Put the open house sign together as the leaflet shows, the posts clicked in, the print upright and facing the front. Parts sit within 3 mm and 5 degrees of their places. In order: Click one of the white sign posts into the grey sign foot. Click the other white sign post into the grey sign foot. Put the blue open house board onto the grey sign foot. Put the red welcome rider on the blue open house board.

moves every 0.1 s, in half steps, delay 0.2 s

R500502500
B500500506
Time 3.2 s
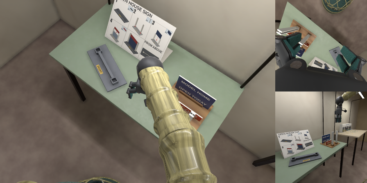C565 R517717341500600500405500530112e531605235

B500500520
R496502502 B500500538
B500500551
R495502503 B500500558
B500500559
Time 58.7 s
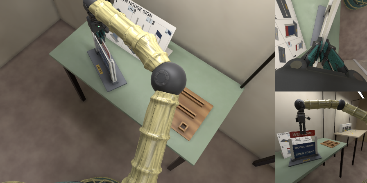C565 R461738432500600500412500453005e531666336

R500508498
R500510498
R500510500
R500510500
R498510500
R498510499
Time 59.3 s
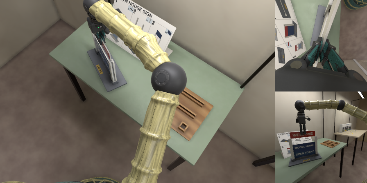C565 R461739432500600500412500453005e532667336

R500510498
R500508500
hold
hold
hold
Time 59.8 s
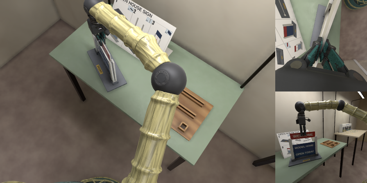C565 R461742432500600500412500453005e532667336

R500506498
R500528500
R500550500e508522508
R500556500
R500548500
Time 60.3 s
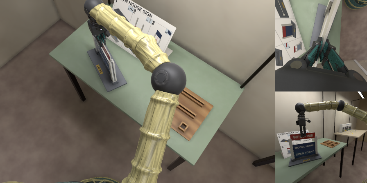C565 R461744432500600500412500453005e532668337

R500530500
R500520498
hold
R500504500
hold
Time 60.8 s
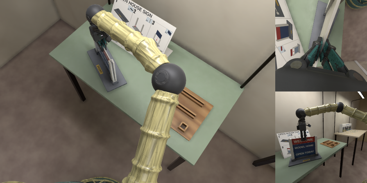C565 R461755432500600500412500453005e533672339

hold
R500504500500500500534
hold
hold
hold
hold
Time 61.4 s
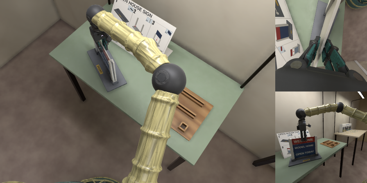C565 R461755432500600500411500453018e533673339

hold
R498488500
R498464500
R499438496500500500503e501476487
R500418490e501468481
R498414476500500500510e506458474
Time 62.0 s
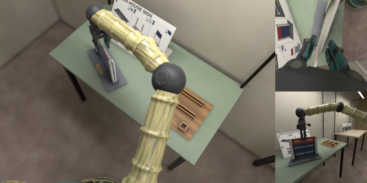C565 R461751432500600500412500453040e532671338

R495422456e513452468
R494438452500500500507e516456467
R496462460e515470476
R498482474
R499494488
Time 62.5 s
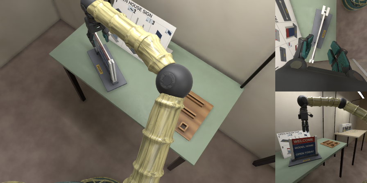C565 R460730424500600501411500454061e535660331

hold
hold
hold
hold
hold
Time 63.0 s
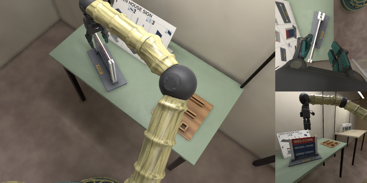C565 R460727421500600500411500454060e537658329

hold
hold
hold
hold
hold
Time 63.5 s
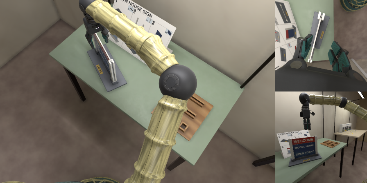C565 R460727421500600500411500454060e537658329

hold
hold
hold
hold
hold
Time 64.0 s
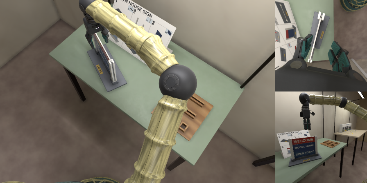C565 R460727421500600500411500454060e537658329

done
